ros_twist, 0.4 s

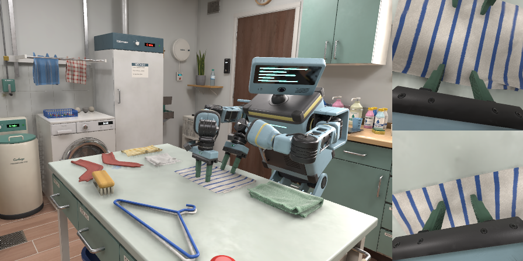R 644 1 877, 6 -1 -100, -2 -100 1, 53. L 491 1 880, 47 0 -88, -2 -100 -1, 53. Base. Camera 1402 835 1300, -64 -74 -20, -76 65 3

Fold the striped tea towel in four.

right_twist: {linear: {x: 0.000, y: 0.000, z: -0.011}, angular: {x: 0.00, y: 0.00, z: 0.00}}
right_gripper: {position: 0.053}
left_twist: {linear: {x: 0.004, y: -0.001, z: -0.008}, angular: {x: 0.00, y: 0.00, z: 0.00}}
left_gripper: {position: 0.053}
cmd_vel: {linear: {x: 0.000, y: 0.000}, angular: {z: 0.000}}
